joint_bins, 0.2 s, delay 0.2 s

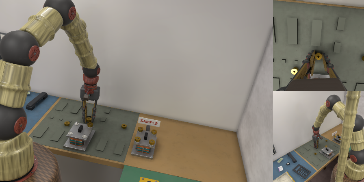R joints -11 23 35 89 -1 33 -17, 584 104 23, 0 -1 -100, 48 -88 0, 26. Torso joints 206. Base. Camera -430 -691 883, 78 41 -47, 52 -85 12

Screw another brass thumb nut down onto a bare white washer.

129 124 128 131 130 128 118 43 128 128 128 128
